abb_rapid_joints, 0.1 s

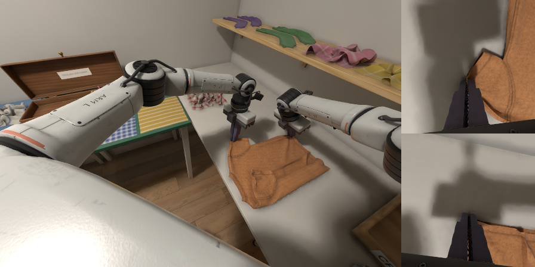R joints 89 0 -126 39 -97 67 -91, 694 -195 798, 35 -41 -84, -68 -73 7, 3. L joints 87 9 -103 56 -80 75 -168, 560 48 794, -5 -8 -100, -55 -83 9, 3. Torso joints 315. Base. Head 24 49. Camera 140 32 1281, 60 26 -76, 41 -91 0
T_ROB_R: MoveAbsJ [88.8,0.4,-125.9,38.9,-96.8,67.5,-90.8], vmax, fine, tool0;
T_ROB_R: g_MoveTo 3.0;
T_ROB_L: MoveAbsJ [86.7,8.7,-103.2,55.8,-79.7,75.5,-167.6], vmax, fine, tool0;
T_ROB_L: g_MoveTo 2.9;
Set_torso [315.1];
Set_base [0.0,0.0,0.0];
Set_head [24.0,49.3];

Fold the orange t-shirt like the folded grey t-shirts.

T_ROB_R: MoveAbsJ [89.5,1.6,-125.7,41.1,-96.8,66.9,-90.1], vmax, fine, tool0;
T_ROB_R: g_MoveTo 0.0;
T_ROB_L: MoveAbsJ [87.6,8.8,-103.6,58.2,-80.3,75.5,-165.3], vmax, fine, tool0;
T_ROB_L: g_MoveTo 0.0;
